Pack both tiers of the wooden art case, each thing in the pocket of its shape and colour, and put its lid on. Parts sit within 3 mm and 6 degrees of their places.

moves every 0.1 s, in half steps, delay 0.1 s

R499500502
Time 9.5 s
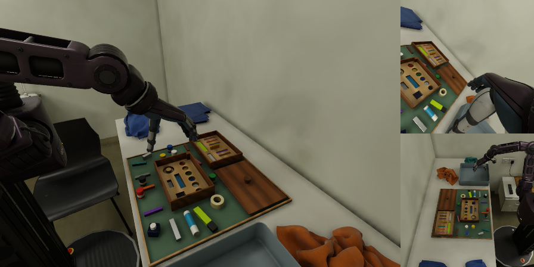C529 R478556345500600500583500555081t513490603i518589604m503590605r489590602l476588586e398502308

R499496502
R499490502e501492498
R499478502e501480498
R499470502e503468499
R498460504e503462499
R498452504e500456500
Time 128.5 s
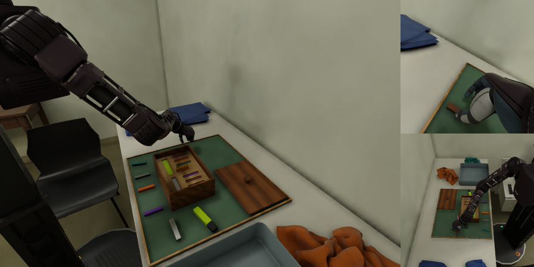C529 R475628461490597524592500538017t513518604i513558605m505536562r492533555l482533550e456564377

Rm500500501l500500501
hold
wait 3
R500512500t500507500i500494500
R502524501502500501500
R500526500t500506500i500494500
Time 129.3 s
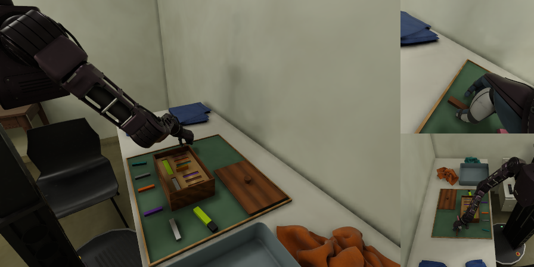C529 R474632460490597523592500538014t513521605i513558606m505536563r492534556l482533550e454566377

R499516502t500505500i500494500
R498508499t500505500i500494500
Rt500505500i501493500
Rt500505500i501493500
Rt500503499i501496499
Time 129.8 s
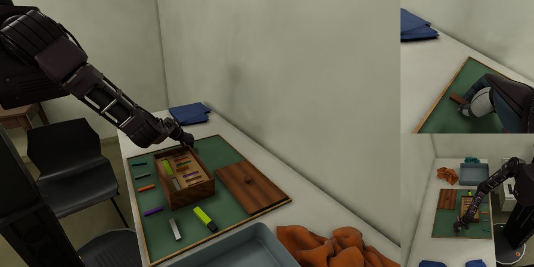C529 R474636460490596524592500538003t513528605i513551606m505536563r492534556l482533550e453566378

Rt500508497i501492496m500500499r500500499l500500499
R497500501t501513495i502487494m500500497r500500497l500500498
Rt501515494i502486494l501500498
Rt502514495i502487495m500500497l501500498
Rm500500497r500500498l501500498
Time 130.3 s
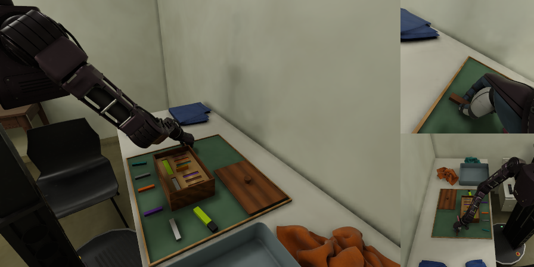C529 R474636460490596524592500538001t512529604i513549605m505536560r492534553l482533548e453566378

R499492502r500500498
R499480502
R499458497500498500500m500500497r500500498l500500498
R500434491500496500500
R502414483500488500500e547470457
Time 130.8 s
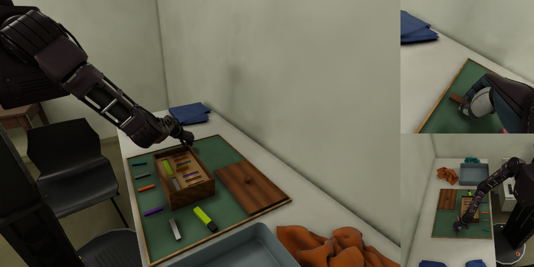C529 R474630459490596524592500539001t513529604i513549605m505537556r492533551l483533546e456565374

R504404471500480500500m500500498r500501498l500500498e558456445
R506410458499472502500
R507422447499466502500
R510444442500460500500m500501498r499501499l500501499
R510468442500460500500
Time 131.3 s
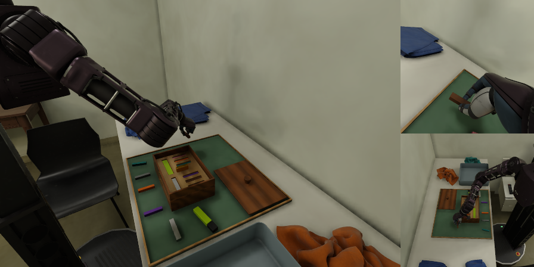C529 R476608450485596521582500558001t513529604i513549605m505537554r492534548l482533544e470552358

R510488442499460502500
R508496441499462502500
R508498441500460500500r500501499l500501500
R510500442500460500500
R510500442500462500500
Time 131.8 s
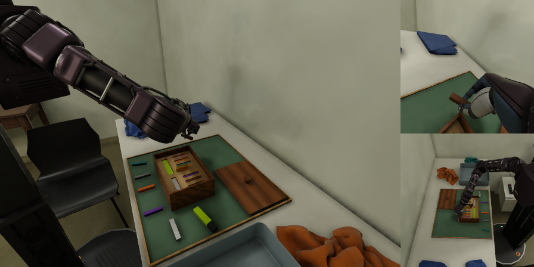C529 R478606436479597515560500580001t513529604i513549605m505538552r491535548l482534543e475542346

R510498442499462502500
R508500441499462502500
R510500442500462500500
R510500442500462500500
R510498442498462499500
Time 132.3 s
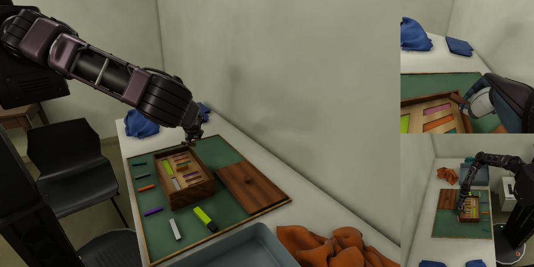C529 R482606419475597507527500596001t513529604i513549605m505538552r491536547l482535543e479527338

R509498444500460500500
R506498445500460500500
R506498445502460501500
R507498443500460500500
R507504443500460500500
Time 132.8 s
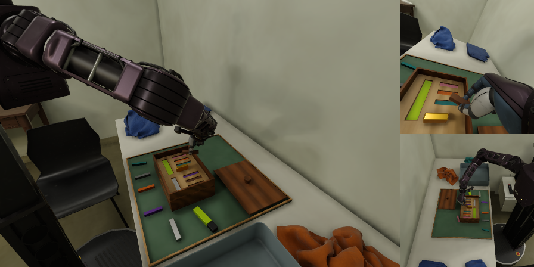C529 R484606404474597498494500600001t513529604i513549605m505538552r491536547l482535543e477526333

R507516443500460500500e498502499
R505534446500462500500
R507556452500466500500
R505560460500472500500
R503548472498480499500
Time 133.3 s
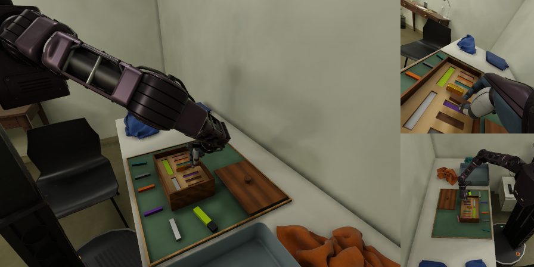C529 R487613392476597491465500594001t513529604i513549605m505538552r491536547l482535543e477529334

R500528487498490499500
R498514495
R498502499
hold
hold
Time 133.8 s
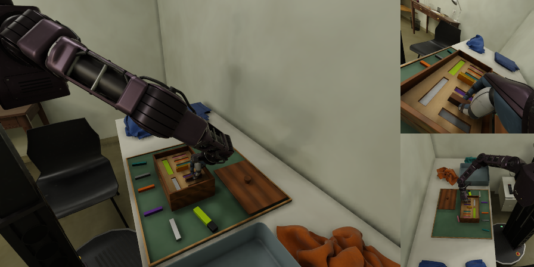C529 R487620387476597489457500590001t513529604i513549605m505538552r491536547l482535543e476534337

hold
hold
R499500502
R501500503
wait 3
R496500500
R494502499
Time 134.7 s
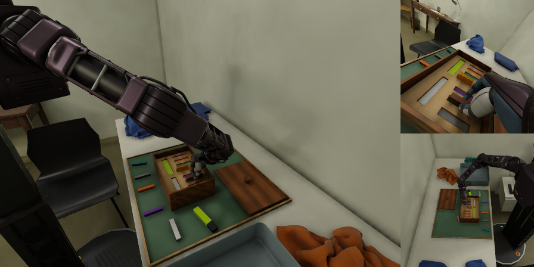C529 R488620388477597489457500590001t513529604i513549605m505538552r491536547l482535543e476534337

R496504500500502500500
R497506501
R498506499
hold
R497502501
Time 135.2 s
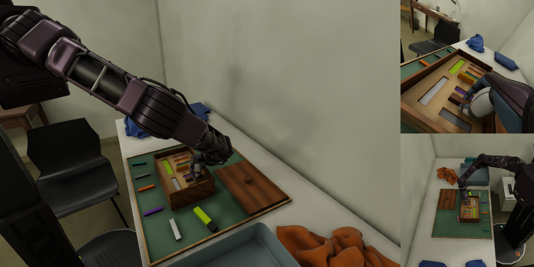C529 R487621387476597489458500591001t513529604i513549605m505538552r491536547l482535543e476535338

R497500501
hold
Rt502510497i501490497
Rt501503499i501497499
R499498502t500499500i500501500
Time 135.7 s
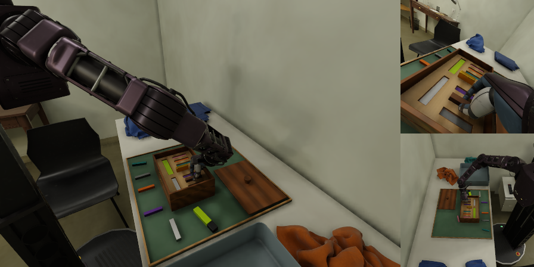C529 R487621387477597489458500591002t513529604i513549606m505538552r491536547l482535543e476535338

Rt500497500i500503500
Rt500495500i500505500
R497498501t499492500i499508500m500499504r500500503l501498502
Rt499495500i499506500r500499503l500499502
Rt500497500m500499507r500498506l500499505
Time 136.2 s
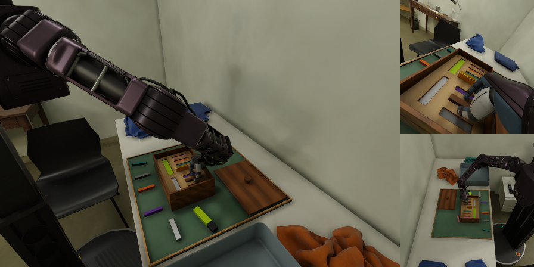C529 R487621387477597489458500591013t512521604i513557606m505537555r491535549l482534544e476535338

R497498501t500497500i500503500m500500504r500499504l500499504
R497488501r500500503l500500502
R496474500i500502500m500500502r500500502l500500501
R481452501502500496500m500500503l500500501
R463436501503500495500m500500502l501499502
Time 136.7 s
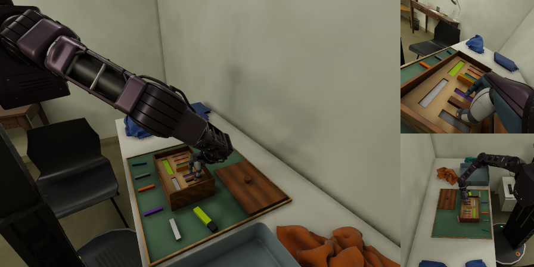C529 R486616388477597489458500591017t512519604i513560606m506536561r492534554l482533548e476531334

R435442500505500491500m500500502r500500501l501500501
R411460501506500489500l501500501
R395480502505498487500
R391492502506498485500
R397506503507500486500
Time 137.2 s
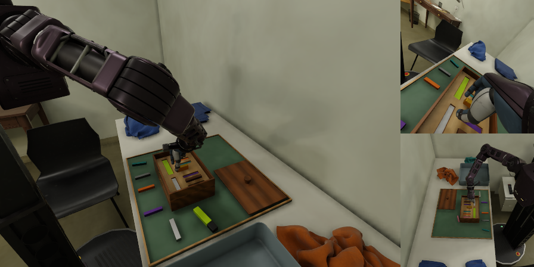C529 R468608387487599492457501590017t512519604i513561606m506536562r492534555l482533550e475521324

R408516504508500489500
R414528505507498490500
R419548505506498489500
R423568505505500491500
R440580502504500493500
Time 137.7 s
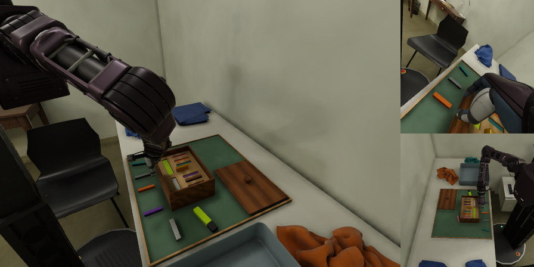C529 R446616388497600498456500590017t512519604i513561606m506536562r492534555l482533550e473524323

R463578501503500495500
R484562501
R495540502
hold
hold
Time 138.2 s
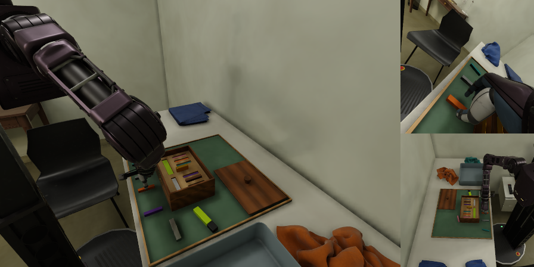C529 R439631388500600500457500590017t512519604i513561606m506536562r492534555l482533550e467539325

hold
R499514502t500505500i500494500
R501526503499500497500
R501524503t500505500i500494500
R499516502t500504500i500493500
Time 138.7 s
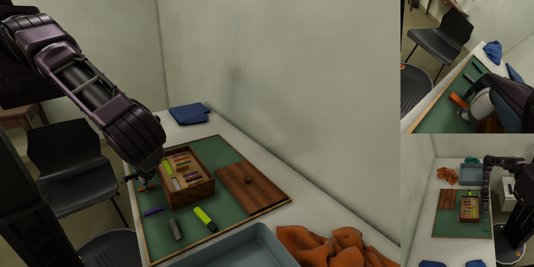C529 R440634388501600500456500590011t512523604i513556606m506536562r492534555l482533550e466541326

Rt500504500i500494500
Rt500504500i501493500
Rt500504500i501493500
Rt500505500i501493499
Rt500504499i501494498
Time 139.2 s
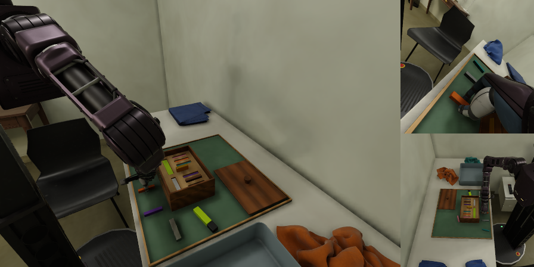C529 R440635388501600500456500590003t512527605i513549607m506536562r492534555l482533550e466542326

Rt501510497i502490496m500500498r500500498l500500498
Rt502514495i503486494m500500497
R499494502r500500497
R499480502t502515495i502485494m500500497l501500498
R499456502m500500497r500500498
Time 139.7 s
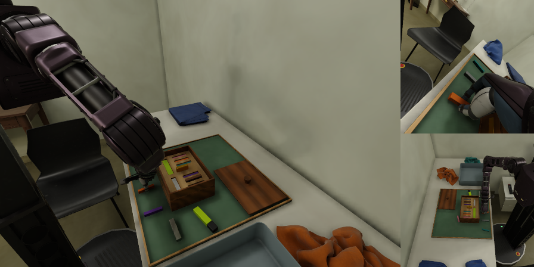C529 R440634388501600500456501590001t512528604i516547606m506536559r492534552l482533548e466541326

R497430501r500500498l501500498
R499410502m500500497r500500498l500500498
R497406501
R500418504t503515495m500500497r500500498l500500498
R503444506
